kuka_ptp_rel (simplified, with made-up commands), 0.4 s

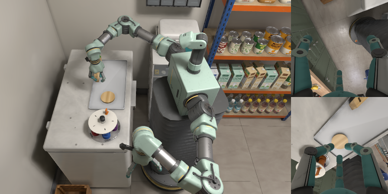R joints 103 49 -105 96 -113 103 7, 509 -297 173, -3 0 -100, -99 -12 3, 33, tips 0 -24 146, 21 12 147, -21 12 146. L joints 121 72 -99 122 -117 129 -85, 359 362 289, 0 0 -100, 0 -100 0, 142, tips 0 82 147, 71 -41 147, -71 -41 147. Torso joints 412. Base. Camera 455 731 1275, -15 -59 -79, -98 21 3

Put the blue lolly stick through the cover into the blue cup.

R: PTP_REL {A1 1.39, A2 5.07, A3 -3.44, A4 -4.09, A5 0.56, A6 -1.94, A7 -24.99}
R: GRIP(32.5)
